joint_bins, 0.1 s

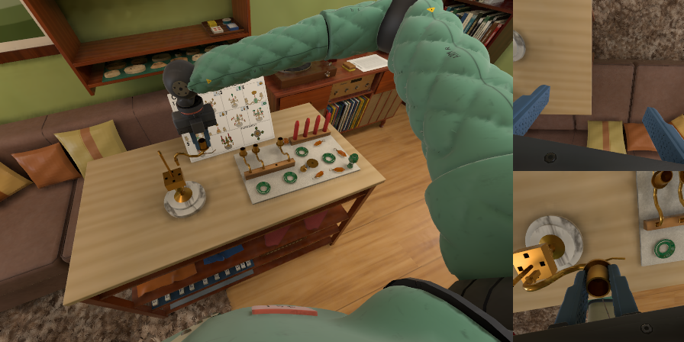R joints 99 21 -104 110 -86 79 75, 645 41 255, -1 0 -100, 23 -97 0, 24. L joints 21 110 -8 110 114 -95 16, 539 598 556, 0 0 -100, 0 100 0, 110. Torso joints 749. Base. Head -9 50. Camera 137 -64 707, 63 -8 -78, -16 -99 -3

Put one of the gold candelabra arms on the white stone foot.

128 128 128 128 128 128 128 0 128 128 128 128 128 128 128 255 128 128 128 128 128 128
